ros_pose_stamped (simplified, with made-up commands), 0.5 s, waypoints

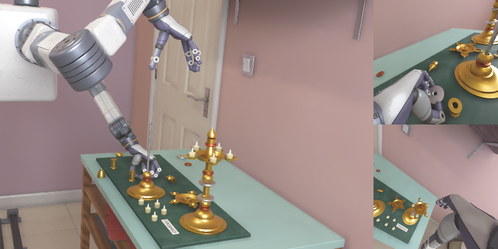R 392 -343 1294, 0 0 -100, 100 0 0, 96, tips 15 -12 123, 21 106 124, 4 106 125, -13 107 122, -28 104 102. L 477 55 809, -15 -41 -90, -94 33 0, 24, tips 17 -19 107, 16 -74 107, 6 -43 68, -10 -40 61, -21 -40 55. Base. Camera -83 -1474 1440, 41 88 -24, 91 -40 8
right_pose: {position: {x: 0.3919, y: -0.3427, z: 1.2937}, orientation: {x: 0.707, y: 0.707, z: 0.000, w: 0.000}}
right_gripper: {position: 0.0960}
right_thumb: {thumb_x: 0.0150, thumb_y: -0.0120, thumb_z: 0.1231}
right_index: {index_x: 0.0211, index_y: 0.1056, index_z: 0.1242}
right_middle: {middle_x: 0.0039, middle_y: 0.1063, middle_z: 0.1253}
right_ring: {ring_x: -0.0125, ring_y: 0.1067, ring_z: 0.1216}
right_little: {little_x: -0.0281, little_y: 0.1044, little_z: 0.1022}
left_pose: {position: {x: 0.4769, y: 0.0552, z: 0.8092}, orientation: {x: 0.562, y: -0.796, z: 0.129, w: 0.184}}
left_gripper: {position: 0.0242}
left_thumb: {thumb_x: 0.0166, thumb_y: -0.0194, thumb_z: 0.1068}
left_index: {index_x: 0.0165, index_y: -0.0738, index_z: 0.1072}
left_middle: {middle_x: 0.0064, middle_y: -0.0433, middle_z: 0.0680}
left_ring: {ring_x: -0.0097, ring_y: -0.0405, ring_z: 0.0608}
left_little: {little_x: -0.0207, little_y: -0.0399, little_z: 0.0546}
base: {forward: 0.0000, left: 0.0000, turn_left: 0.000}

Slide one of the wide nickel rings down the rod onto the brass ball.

right_pose: {position: {x: 0.3922, y: -0.3427, z: 1.2937}, orientation: {x: 0.707, y: 0.707, z: 0.000, w: 0.000}}
left_pose: {position: {x: 0.4655, y: 0.0400, z: 0.8763}, orientation: {x: 0.563, y: -0.795, z: 0.130, w: 0.184}}
left_gripper: {position: 0.0094}
left_thumb: {thumb_x: 0.0168, thumb_y: -0.0304, thumb_z: 0.1042}
left_index: {index_x: 0.0178, index_y: -0.0639, index_z: 0.1041}
left_middle: {middle_x: 0.0064, middle_y: -0.0443, middle_z: 0.0636}
left_ring: {ring_x: -0.0096, ring_y: -0.0415, ring_z: 0.0572}
left_little: {little_x: -0.0211, little_y: -0.0408, little_z: 0.0511}
